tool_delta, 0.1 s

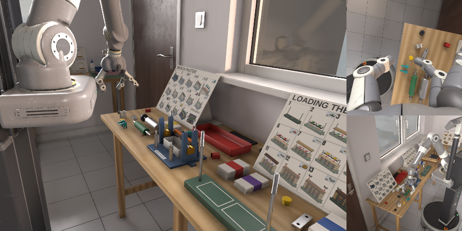R -302 266 1206, -21 93 31, 80 -3 60, 53, tips 0 -40 176, 30 125 157, 0 37 178, -30 125 157. Base. Camera 463, 0 32 95, 100 -2 0

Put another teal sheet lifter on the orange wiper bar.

R494499495502491503501t500500500i500500500m500500500r500500500 B500500500
